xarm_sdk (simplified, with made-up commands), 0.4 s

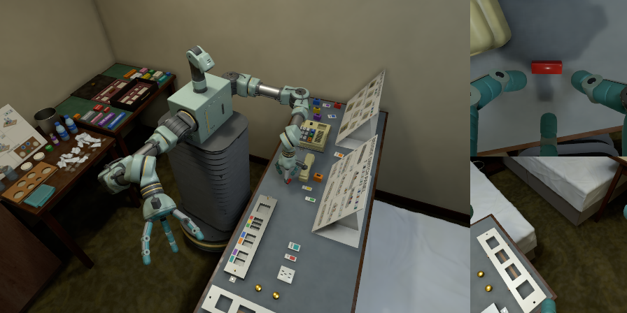R 485 -682 438, 76 -43 -49, -64 -63 -44, 142, tips 0 -82 147, 71 41 147, -71 41 147. L 488 17 45, 0 0 -100, 40 -91 0, 49, tips 0 33 147, 28 -16 146, -28 -16 147. Base. Camera 876 -893 1182, -42 56 -71, 83 56 -6
right.set_servo_cartesian([484.7, -682.5, 437.6, -138.0, -49.1, -79.9])
right.set_gripper_position(850)
right.move_thumb(0.0, -81.9, 146.7)
right.move_index(70.7, 40.8, 146.7)
right.move_middle(-70.8, 40.8, 146.7)
left.set_servo_cartesian([488.2, 16.5, 44.7, -180.0, -0.1, 23.8])
left.set_gripper_position(292)
left.move_thumb(0.0, 32.7, 146.8)
left.move_index(27.9, -15.8, 146.4)
left.move_middle(-28.2, -16.2, 146.8)
base.move(0.0, 0.0, 0.0)

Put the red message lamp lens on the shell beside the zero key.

right.set_servo_cartesian([484.6, -683.3, 436.8, -138.0, -49.1, -79.8])
right.move_thumb(0.0, -81.8, 146.7)
right.move_middle(-70.7, 40.8, 146.8)
left.set_servo_cartesian([490.3, 17.7, 27.4, -179.9, -0.1, 23.3])
left.set_gripper_position(295)
left.move_thumb(0.0, 33.1, 146.8)
left.move_index(27.9, -16.0, 146.4)
left.move_middle(-28.3, -16.8, 146.6)
